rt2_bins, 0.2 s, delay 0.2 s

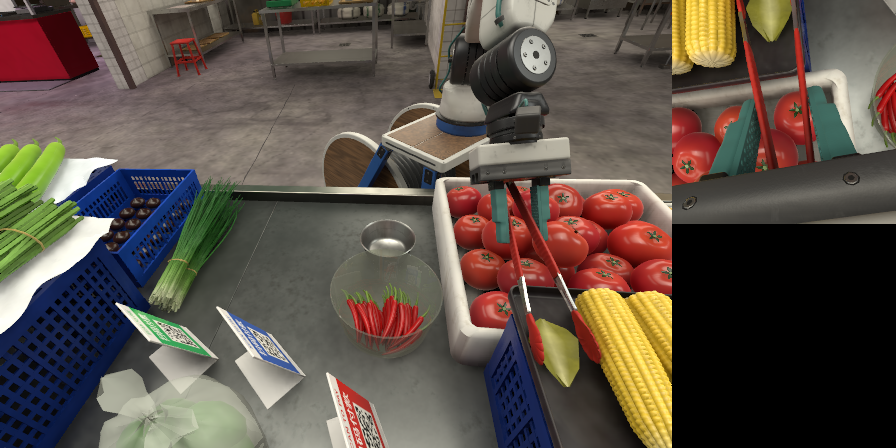R 669 -528 965, 52 -38 -77, -64 -77 -6, 37. Camera 795 -908 1277, -64 42 -64, 60 80 -7

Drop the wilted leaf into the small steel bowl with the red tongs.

0 128 128 128 128 128 128 176
